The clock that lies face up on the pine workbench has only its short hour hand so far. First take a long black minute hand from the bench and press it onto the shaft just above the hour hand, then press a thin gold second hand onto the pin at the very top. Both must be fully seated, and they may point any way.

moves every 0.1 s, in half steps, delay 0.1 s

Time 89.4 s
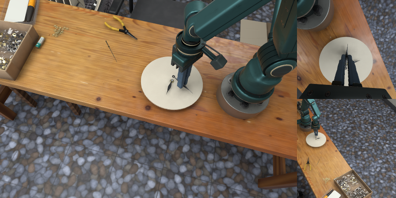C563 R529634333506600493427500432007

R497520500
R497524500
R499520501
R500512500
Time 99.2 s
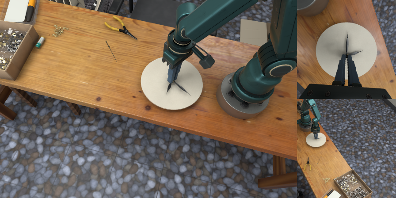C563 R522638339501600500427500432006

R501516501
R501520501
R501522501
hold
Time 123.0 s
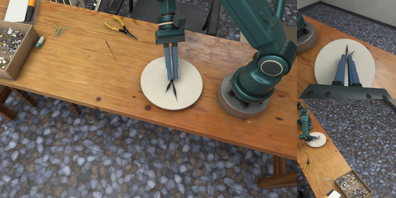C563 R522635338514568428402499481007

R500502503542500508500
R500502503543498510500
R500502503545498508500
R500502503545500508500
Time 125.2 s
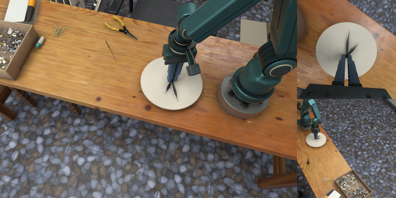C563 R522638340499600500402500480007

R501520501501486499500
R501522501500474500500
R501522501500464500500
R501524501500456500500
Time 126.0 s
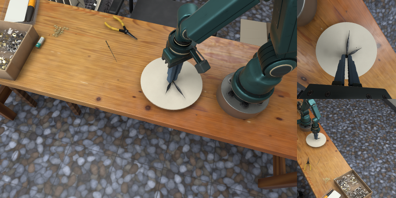C563 R522638340499600501415500447007

R500500500500506500500
hold
hold
hold
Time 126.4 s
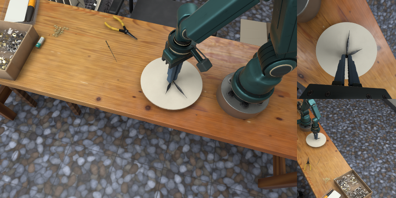C563 R522638340499600501417500445007

hold
hold
R500504500
R500506500499502499500
R500506500499512499500
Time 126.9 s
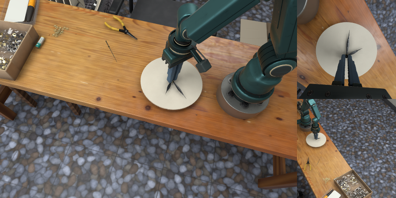C563 R522638340499600501416500446007

R500506500499524499500
R500506500500534500500
R500506500500538500500
R500506500500538500500
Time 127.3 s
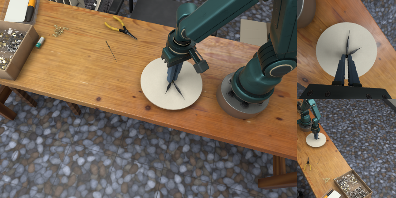C563 R522638340500600500411500455007

R500506500499534501500
hold
R500506500500512500500
R500502500
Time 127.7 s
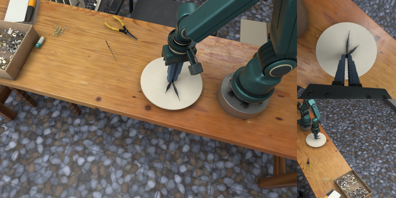C563 R522638340500600500404500473007

R500496500
R500492500
R502490496
R505492479
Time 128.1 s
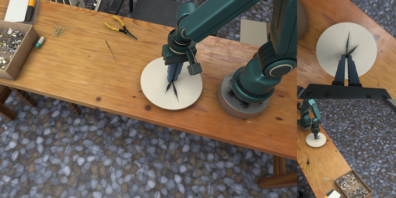C563 R522637340500600500403500475007

R511496458
R514498444
R516500443
R511500458
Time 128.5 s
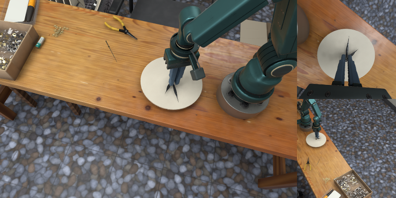C563 R523636334500600501403500475007

hold
hold
hold
hold
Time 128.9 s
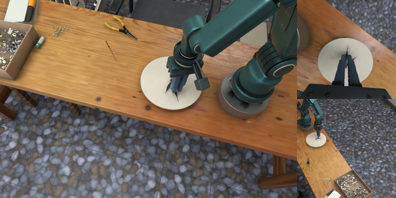C563 R524636329500600501403500475007

R500502500500502500506
R497506500500504500500
R497512500
R499514501
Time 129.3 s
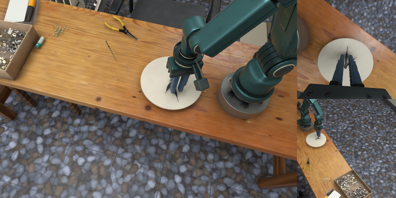C563 R524637329500600500403500476013

R500514500500502500500
R500512500
hold
R500504500
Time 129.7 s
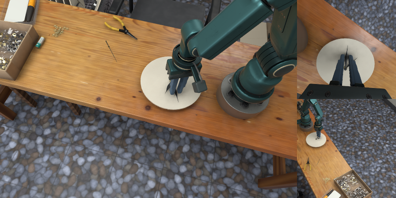C563 R524639329500600500403500477013

hold
hold
R500500500499500501495
hold
hold
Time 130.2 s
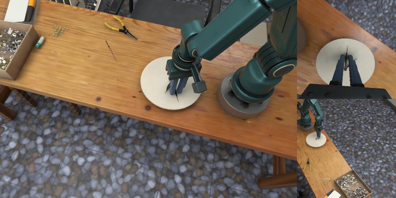C563 R524639329500600500403500477007

R500500500500500500497
hold
hold
R500494500
R499486499499504499500
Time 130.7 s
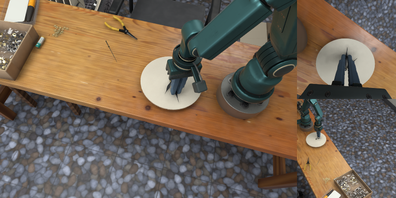C563 R524639329500600500403500477007

R495480497493514498500
R490476498489524499500
R487476498486534499500
R486476499486540499500
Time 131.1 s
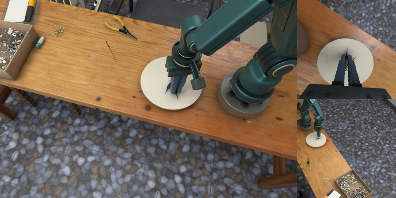C563 R523637329500600497401500483007

R483482499490544498500
R482490500494546500500
R483498502499546499500
R483500502500546500500
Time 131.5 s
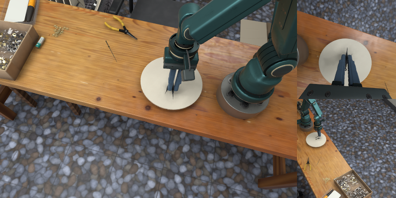C563 R521633329499600491400500507007

R483500505500548500500
R481500506500548500500
R483500508500548500500
R483500508500548500500
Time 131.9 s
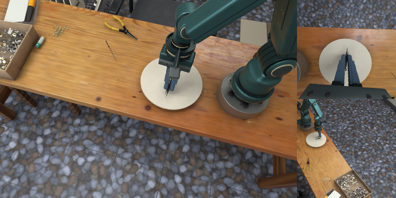C563 R518633329497600491406500534007

R484500509500548500500
R485500510500548500500
R485500510501546501500
R487500512501546501500
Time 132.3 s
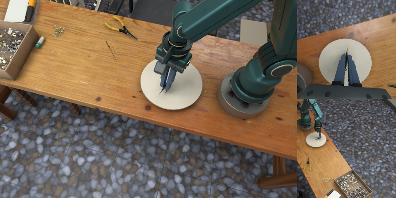C563 R515633331495600492419500558007

R487504512500546500500
R488508513500548500500
R491512514500544500500
R492514512500538500500
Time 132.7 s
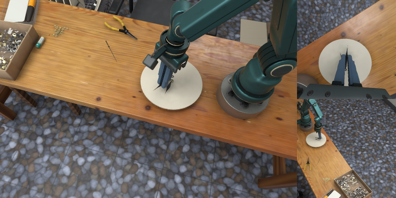C563 R513634333493600494437500578007

R495516507500526500500
R498516504
hold
R499506501500502500500
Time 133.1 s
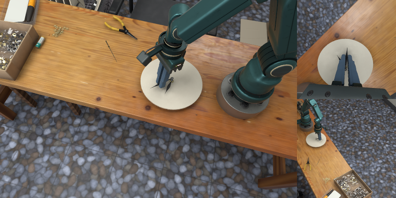C563 R512636334492600495451500587007

hold
hold
R500500500
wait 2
R503502500
R503504500
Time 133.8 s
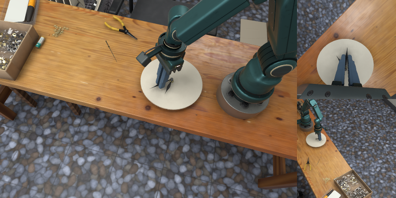C563 R512637334492600495452500588007

hold
hold
R500502500
hold
hold
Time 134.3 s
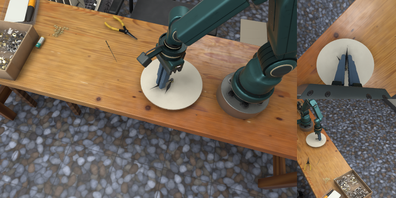C563 R512638334492600495452500588007

hold
hold
R500502500
R500504500
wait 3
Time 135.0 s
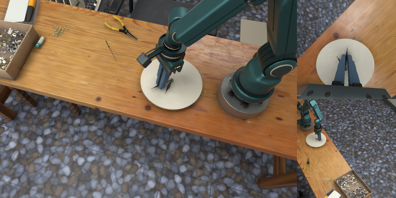C563 R512638334492600495452500588007

R499502499
hold
hold
R500502500
hold
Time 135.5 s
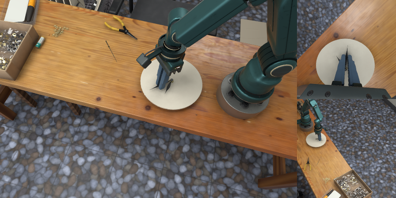C563 R512638334492600496452500588007

hold
R500502500500500500505
hold
hold
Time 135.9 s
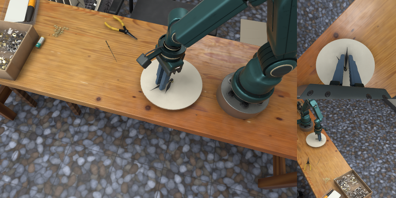C563 R512639334492600496452500588012

hold
R504490502
R510482505501500499500
R525484513503500495500
R538490522505500490500
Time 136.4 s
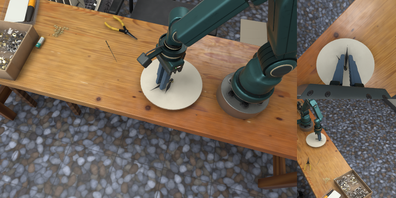C563 R513638334492600496452500588012

R547496525506500489500
R547500525506500489500
R534500518505500490500
hold
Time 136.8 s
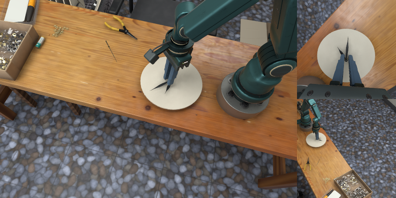C563 R520636339498600499452500588012

R507500505
hold
hold
hold
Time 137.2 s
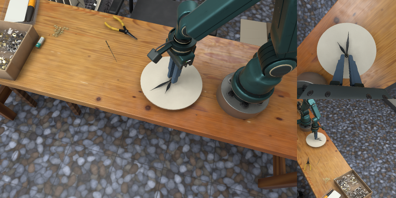C563 R522636340500600500452500588012

R500500500500500500496
hold
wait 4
R500504500
R500508500
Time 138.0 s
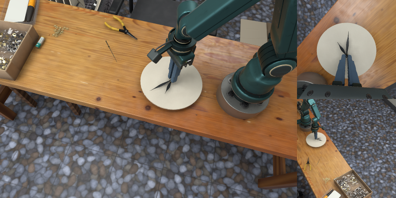C563 R522636340500600500452500588006

R500510500
R500512500
R500512500
R500514500
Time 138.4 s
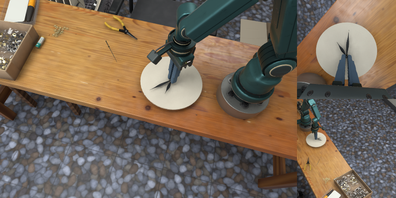C563 R522638340500600500452500588006

R500518500
R500520500
R500522500
hold
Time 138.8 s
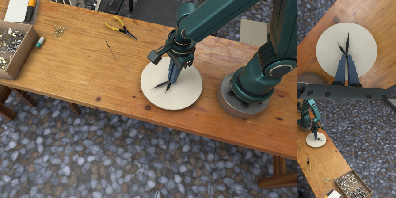C563 R522638340500600500452500588006

hold
hold
hold
hold
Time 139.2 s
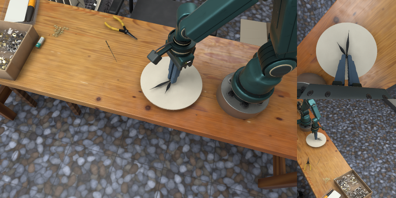C563 R522638340500600500452500588006

hold
R500524500
R500526500
R500528500
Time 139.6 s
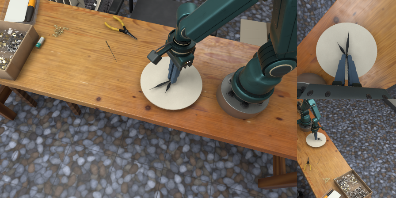C563 R522638340500600500452500588006

hold
hold
hold
hold
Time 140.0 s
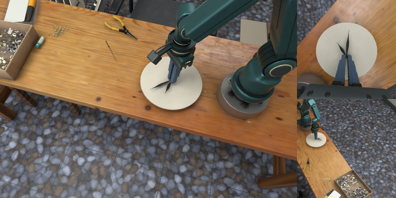C563 R522638340500600500452500588006

hold
hold
hold
hold
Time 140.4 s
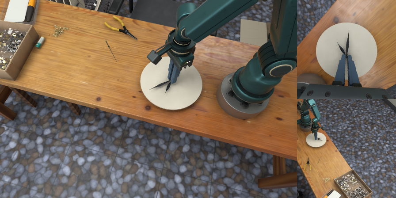C563 R522638340500600500452500588006

hold
R500524500
R500520500
hold
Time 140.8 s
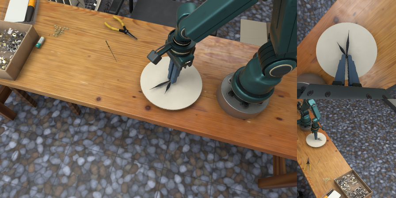C563 R522638340500600500452500588006

hold
hold
R500514500
R500508500
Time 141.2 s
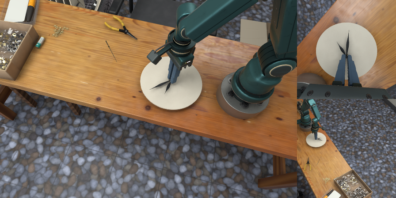C563 R522638340500600500452500588006

R500502500
R500496500
R500492500
R497490497
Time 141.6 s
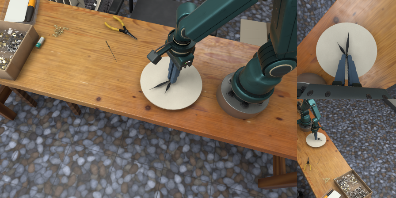C563 R522638340500600500452500588006

R482492489
R463494479
R450498475
R449500473
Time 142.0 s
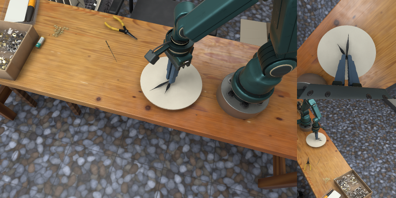C563 R519636338500600500452500588006

R463500479
hold
hold
hold
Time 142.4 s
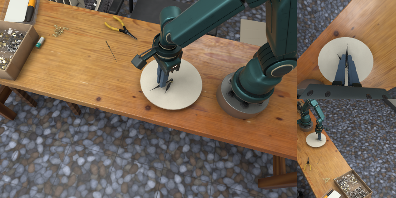C563 R513636335500600500452500588006

hold
R500506500500500500507
R500510500
R500514500
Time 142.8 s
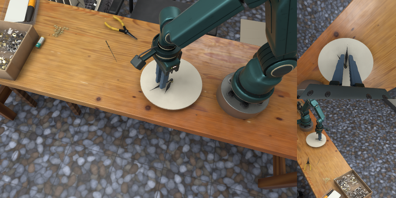C563 R512637334500600500452500588013

R499512501
R500512500
R500510500
R500508500
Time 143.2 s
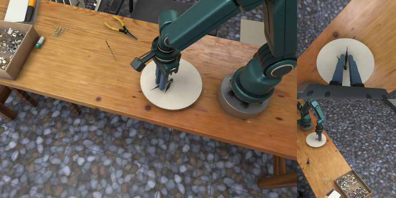C563 R512639334500600500452500588013

hold
hold
hold
R500500500500500500494
